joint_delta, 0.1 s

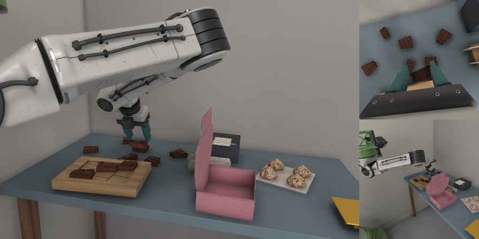R joints 50 104 -113 117 59 -56 -94, 925 -30 102, 50 -5 -86, -8 -100 1, 54. Torso joints 333. Camera 65 -319 402, 95 17 -26, 18 -98 3

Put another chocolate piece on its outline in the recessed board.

R525503499622444448595494
